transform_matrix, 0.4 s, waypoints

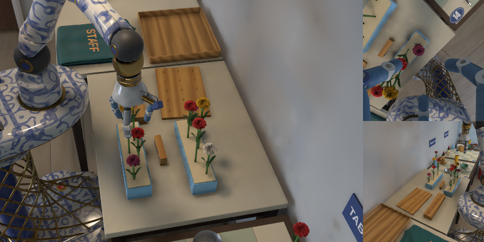R 184 -437 354, 1 1 -100, -99 15 0, 71, tips 0 -43 146, 38 22 146, -38 22 146. Base. Camera -184 -1195 1225, 40 57 -72, 84 -54 4
matrix: -0.150 -0.989 0.005 0.184 -0.989 0.150 0.006 -0.437 -0.007 -0.004 -1.000 0.354; gripper: 0.071; thumb: 0.000 -0.043 0.146; index: 0.038 0.022 0.146; middle: -0.038 0.022 0.146
base: 0.000 0.000 0.000

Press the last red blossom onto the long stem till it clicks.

done
